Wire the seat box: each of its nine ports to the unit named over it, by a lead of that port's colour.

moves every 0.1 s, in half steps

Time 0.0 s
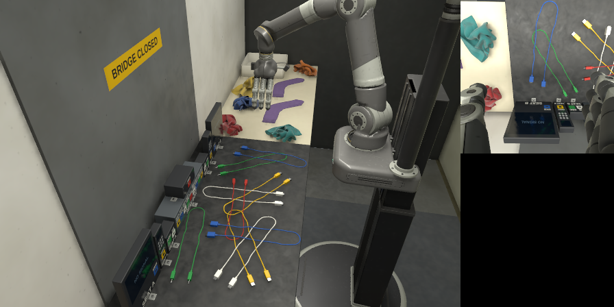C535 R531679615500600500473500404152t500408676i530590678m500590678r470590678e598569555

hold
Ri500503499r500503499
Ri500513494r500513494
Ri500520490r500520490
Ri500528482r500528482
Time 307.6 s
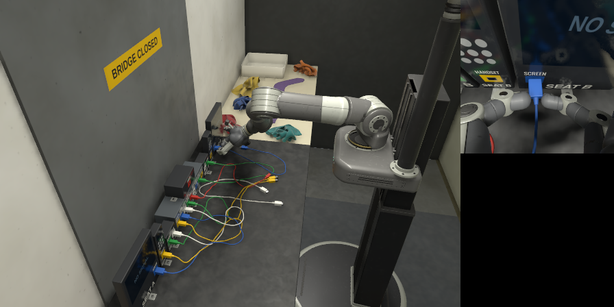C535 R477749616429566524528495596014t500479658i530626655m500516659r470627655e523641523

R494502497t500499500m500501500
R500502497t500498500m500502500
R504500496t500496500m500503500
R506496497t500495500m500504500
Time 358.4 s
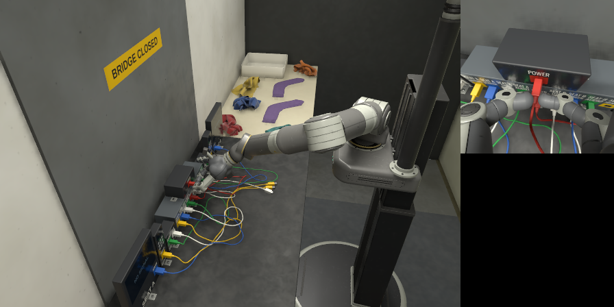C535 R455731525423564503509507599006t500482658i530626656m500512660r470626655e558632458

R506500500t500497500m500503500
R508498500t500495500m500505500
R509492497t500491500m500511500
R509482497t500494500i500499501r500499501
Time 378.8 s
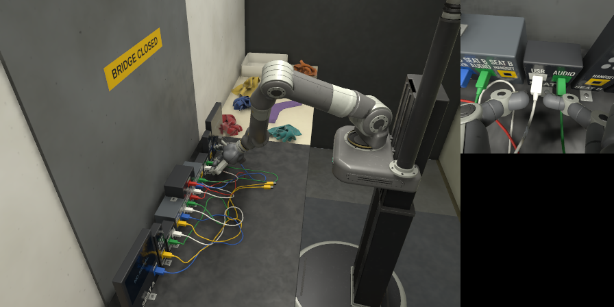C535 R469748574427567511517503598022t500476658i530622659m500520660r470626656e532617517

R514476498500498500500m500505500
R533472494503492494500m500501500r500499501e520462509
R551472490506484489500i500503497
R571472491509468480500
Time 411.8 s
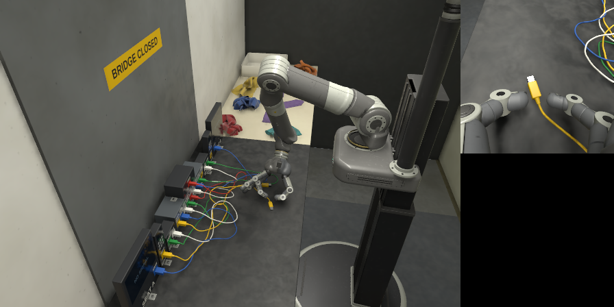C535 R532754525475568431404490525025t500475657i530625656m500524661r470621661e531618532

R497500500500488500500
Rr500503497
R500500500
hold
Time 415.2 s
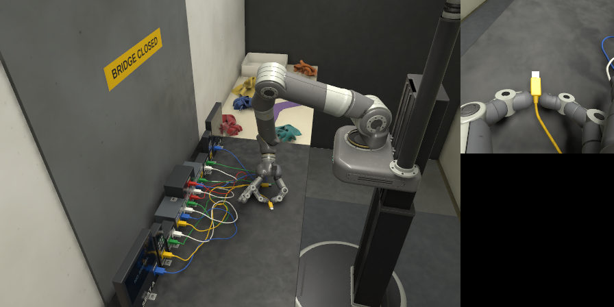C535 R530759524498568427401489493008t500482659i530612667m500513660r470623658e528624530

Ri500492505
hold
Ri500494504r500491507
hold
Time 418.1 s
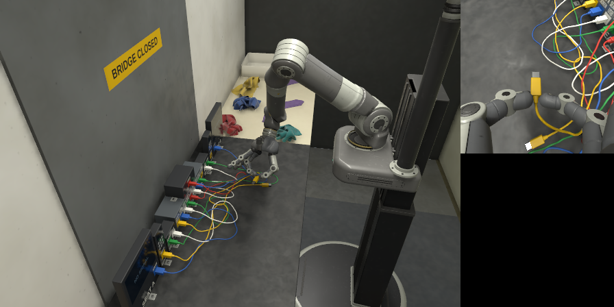C535 R516732537467575442418508557008t500482659i530622659m500513660r470626655e541601520

R434478543506564489500e515494434
R432486542507566493500e511506421
R431494541510566496500e511516413
R430506539511566500500
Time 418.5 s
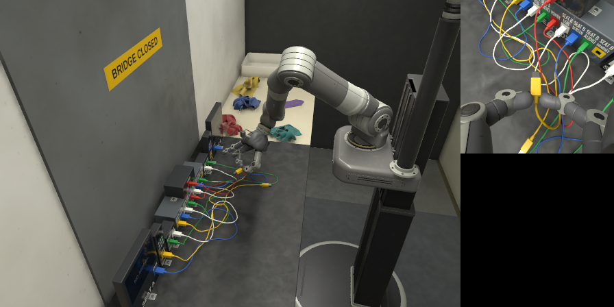C535 R500729547448579468456507590008t500482659i530622659m500513660r470626655e544602504

R428516538513566505500
R431524532514562509500
R436532528515558513500
R438542525515554516500
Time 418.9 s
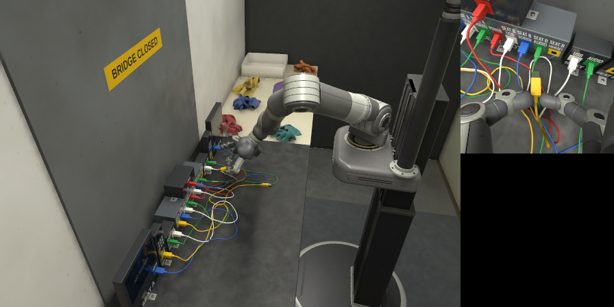C535 R485735555436577502501498600008t500482659i530622659m500513660r470626655e545614484

R444548520514548517500
R454552516512538516500
R463552510511528514500
R471546508508516509500
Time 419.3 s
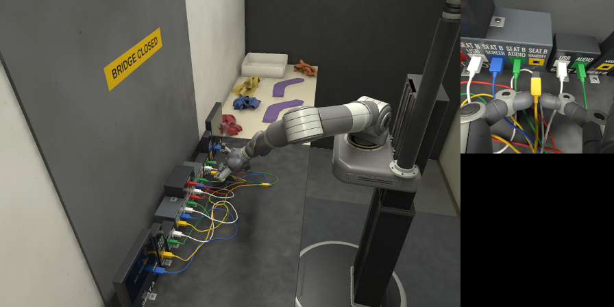C535 R475745558431569524527493596008t500482659i530622659m500513660r470626655e546633470

R480536505504506504500
R490520504501502501500
R499508501
hold
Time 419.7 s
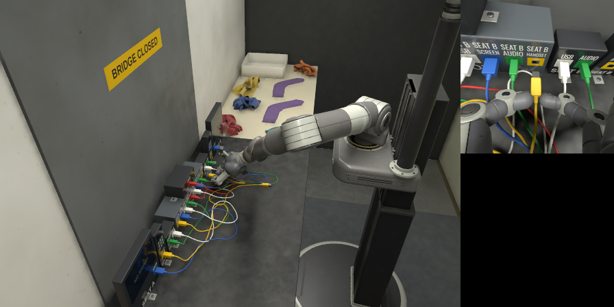C535 R473749559431568526529492596008t500482659i530622659m500513660r470626655e545639469

hold
hold
R490502504497500500500
R480504508494500503500
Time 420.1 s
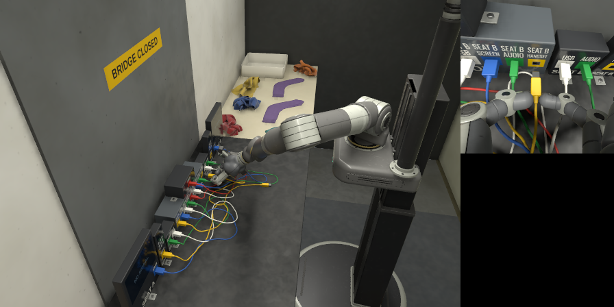C535 R471749559431568525528494596008t500482659i530622659m500513660r470626655e544639470

R480502508496498501500
R484500507
R490500501500500500500
R496502501
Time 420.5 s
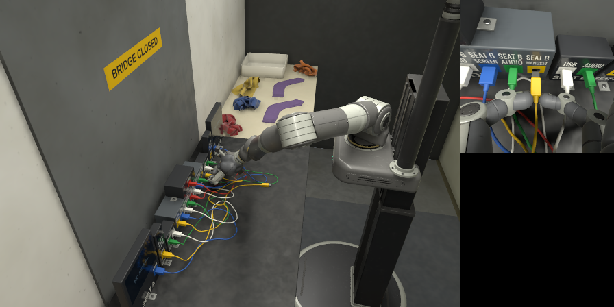C535 R468749560431568524528495596008t500482659i530622659m500513660r470626655e542639473

hold
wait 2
R497498503
hold
R496498501
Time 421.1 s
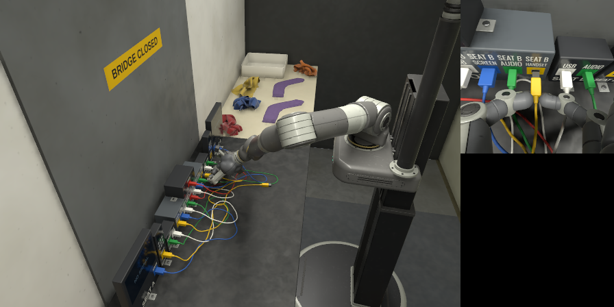C535 R468749561431568524528495596008t500482659i530622659m500513660r470626655e542639473

R496500501
R494500503
R493500501
R491500503
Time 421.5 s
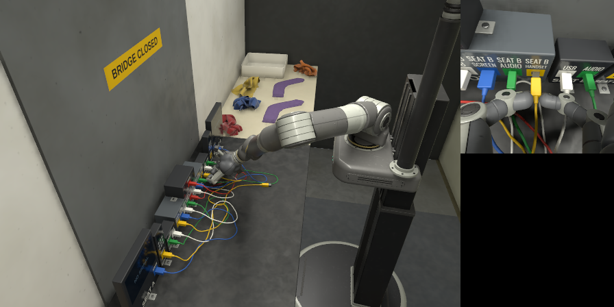C535 R467749561431568524528495596008t500482659i530622659m500513660r470626655e541639474

R491500503
hold
hold
R491500503i500505496r500499501
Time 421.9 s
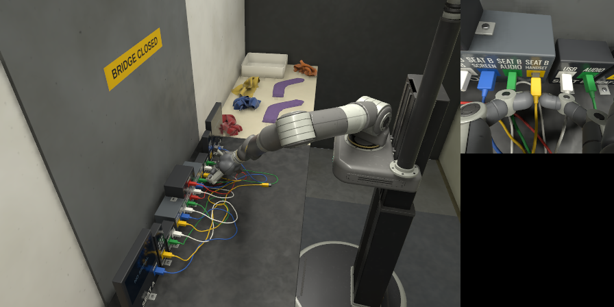C535 R467749561431568524528495596008t500482659i530622659m500513660r470626655e541638474

R487500504
R484502504i500503497
R484502504
R482502504
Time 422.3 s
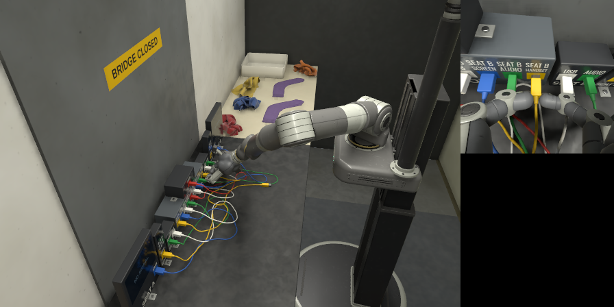C535 R466749561431568523528495596008t500482658i530626656m500514660r470625656e541638475

R480504505
R477504505
R474506505
R473506506
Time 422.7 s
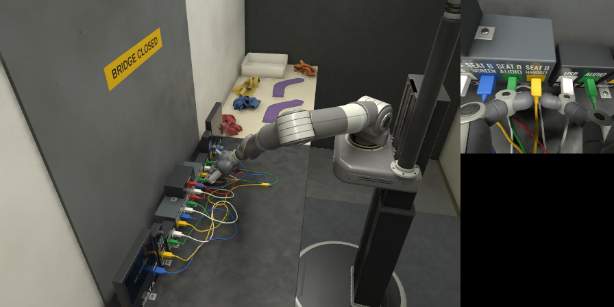C535 R464749561431568523528495596009t500482658i530626655m500514660r470625656e540638475

R473506506
hold
Rt500516490
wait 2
R474506505
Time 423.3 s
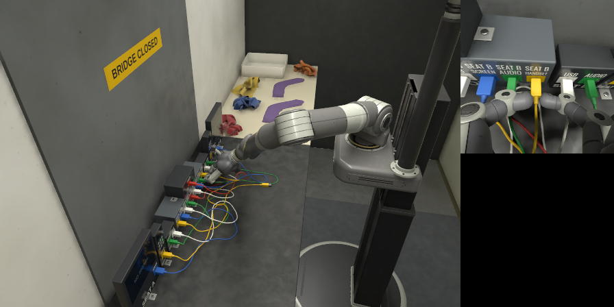C535 R464749562431568523527496596009t500482658i530626655m500514660r470625656e540638476

R472506505
R470506506t500514492
R469506505
R469506505
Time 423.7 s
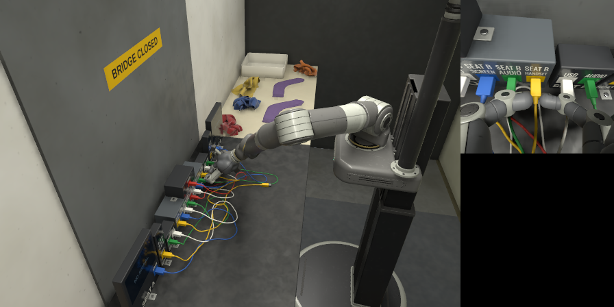C535 R464749562431568522527496596009t500481657i530626655m500513659r470625656e539638476

R469506505
hold
R496504501500500500500t500511494
hold
Rt500512494
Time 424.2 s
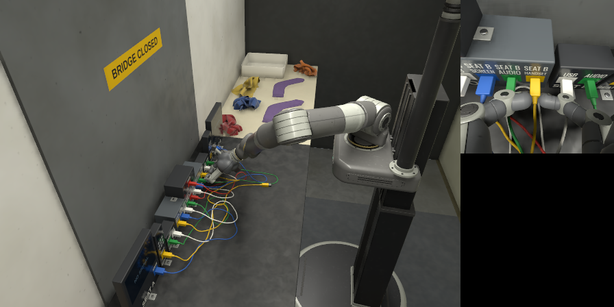C535 R464749562430568521526497597009t500480658i530626655m500512659r470625656e539638477

hold
hold
Rt500508496m500482488
R496504498t500502499m500495498
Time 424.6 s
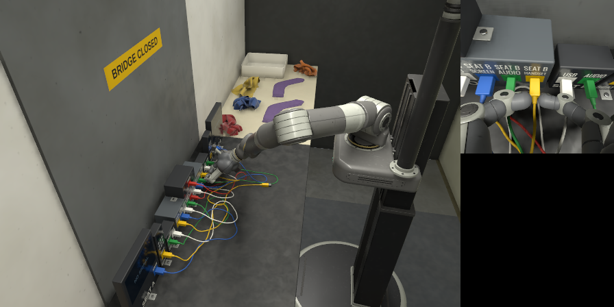C535 R464749562430568521526496596009t500480658i530626655m500512660r470625656e539638477

R500504497t500499500m500501500
R504502496t500497500m500503500
R507500496t500496500m500504500
R509494497t500494500m500507500
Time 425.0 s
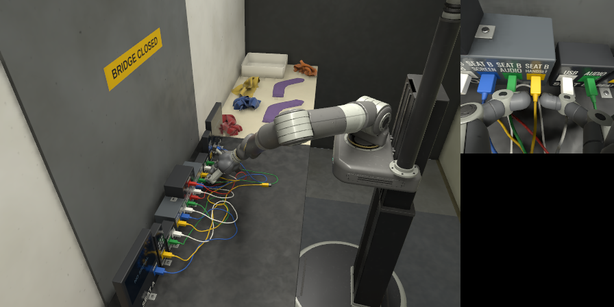C535 R465749561430568522526496596012t500478658i530626655m500514660r470625656e540638476

R509484497t500492500i500499501m500509500
R510474499499500499500t500497500
R518464496493500496500
R523458495486502494500t500502500r500499501
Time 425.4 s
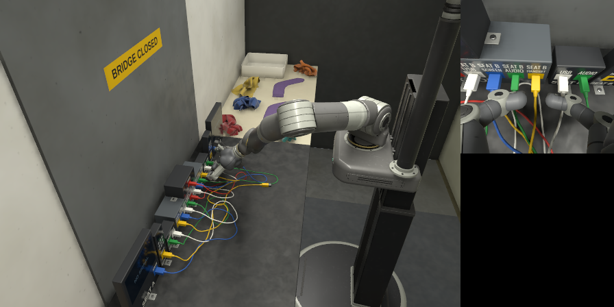C535 R468743560431570521526498596026t500473658i530625656m500522660r470625656e542630476

R523462498473504487500e504404565
R518470499462506481500e501390603
R517474500458506479500e504396618
R518474502458506479500
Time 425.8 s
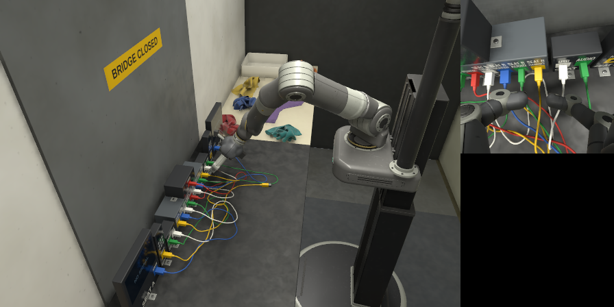C535 R473736560442582502533521592025t500475658i530625656m500523660r470624657e543609495

R518474499460508478500
R518478499462508475500
R520478498460510472500
R523478498458512468500
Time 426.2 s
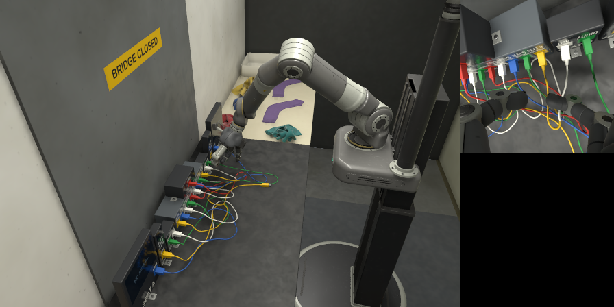C535 R478731558458589481546539580025t500475658i530625656m500523660r470624657e545599513

R528480498457516463500e485510545
R531482498454520458500e478522543
R534484495456522454500e473530547
R535486497459522451500e472534546
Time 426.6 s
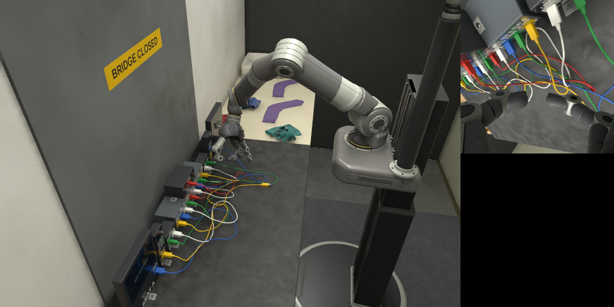C535 R485727557478589460567544560025t500475658i530625656m500523660r470624657e541602522

R537488495465524448500
R538492494469526444500
R538494491475526444500
R540496493480526441500
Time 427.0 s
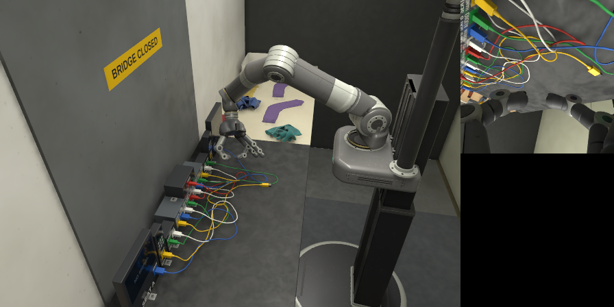C535 R495724555506581441593518533025t500475658i530625656m500523660r470624657e536609529

R541498491487528440500
R540500490495528439500
R540502490502526441500
R540506490509526442500
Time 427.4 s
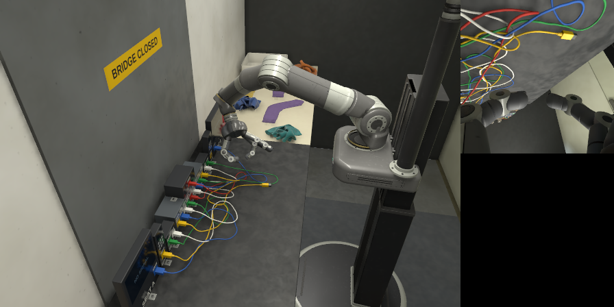C535 R503724554525573437597480515025t500475658i530625656m500523660r470624657e531617530

R540508490514528442500
R538510491521526444500
R536510491527524447500e484542451
R534512490532524450500
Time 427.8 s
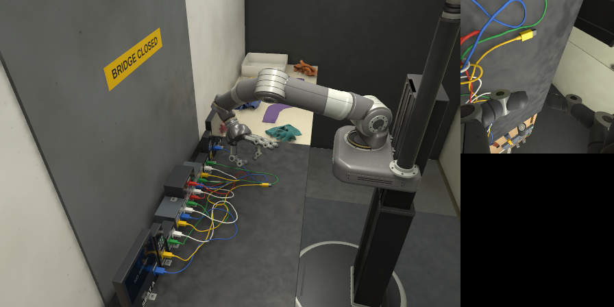C535 R513726552544569442576438484025t500475658i530625656m500523660r470624657e528625522

R533516491537524451500
R530516491541524456500
R526518492542524460500
R526520492545524463500
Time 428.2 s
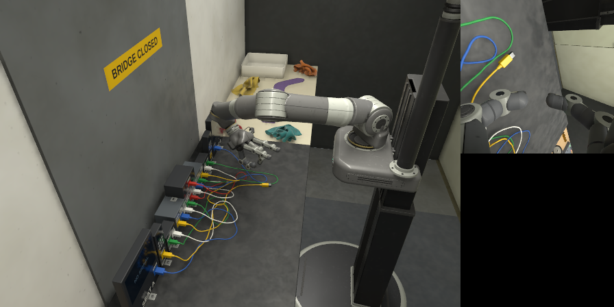C535 R520730550557569455547428449025t500475658i530625656m500523660r470624657e526636508

R521524494549524465500
R516526493552526467500
R513530496552526470500
R509536497552526473500
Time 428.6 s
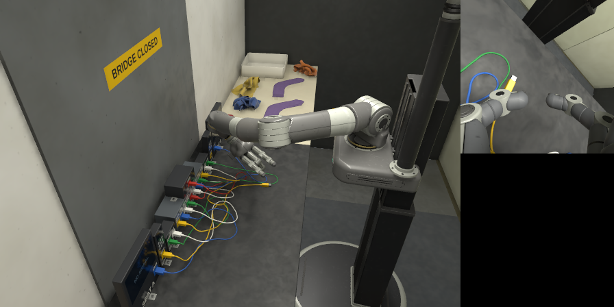C535 R524736549566569470517448416025t500475658i530625656m500523660r470624657e528652493

R501544499553526477500
R496550501553526480500
R491550503547524483500
R487550504540522487500
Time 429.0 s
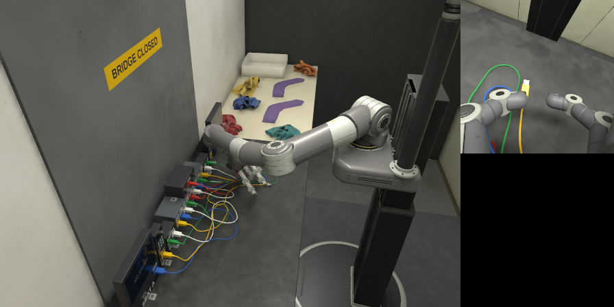C535 R522747550572568484493483402025t500475658i530625656m500523660r470624657e532673486

R484544504524514494500
R484536504509506497500
R490520504
R499508501
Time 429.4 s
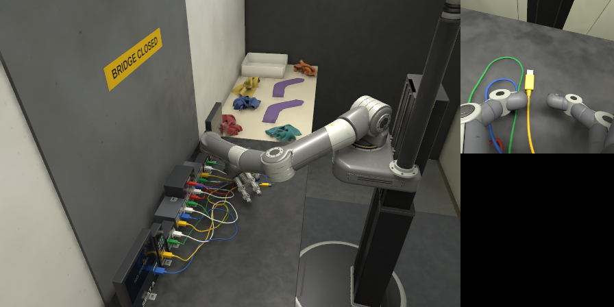C535 R520753551573567485488491401025t500475658i530625656m500523660r470624657e532682489

hold
hold
R496512498
R493522498501498501500
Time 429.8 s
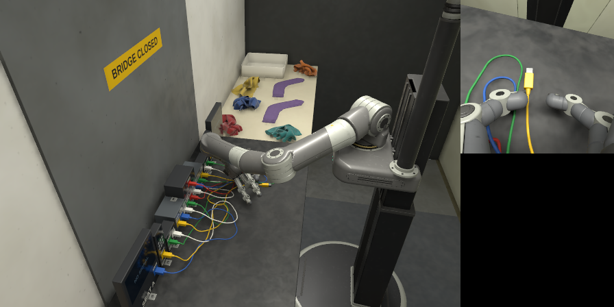C535 R519755550572568486489491401025t500475658i530625656m500523660r470624657e533683489

R494522497
R496516498
R499510501
R501506504
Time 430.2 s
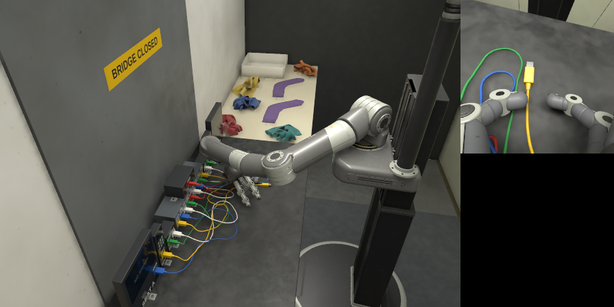C535 R519758550572568486490491401025t500475658i530625656m500523660r470625656e533686489

R507504510
R511502514
R515500516
R518500513
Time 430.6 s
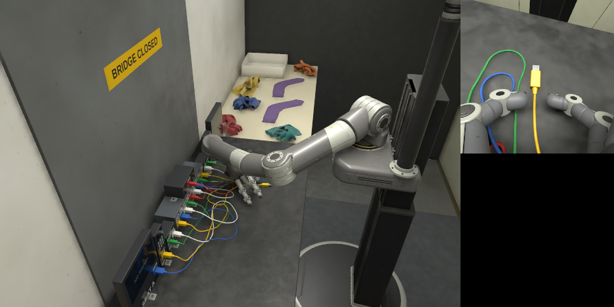C535 R521758553572568486489491401025t500475658i530625656m500523660r470626655e533687490

R517502506r500497503
R516502502
R513500499
R509500495r500496504
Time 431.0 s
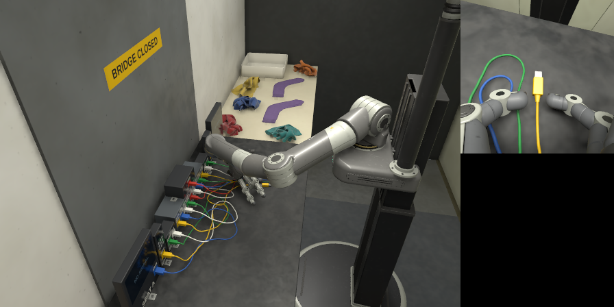C535 R524758554572568486489491401024t500475657i530625656m500523660r470626656e534688489

R506504494t500499501
R504506496r500498502
Rr500499501
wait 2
R503502497t500505500m500495500r500498501
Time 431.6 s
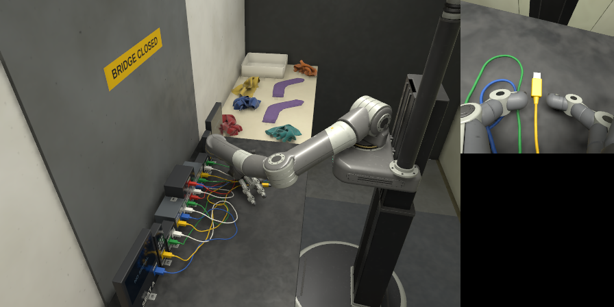C535 R524759553572568486489490401025t500475658i530625656m500523660r470626656e535688488

Rr500499501
R503502497
Rt500503500m500495500
Rt500503500m500495500
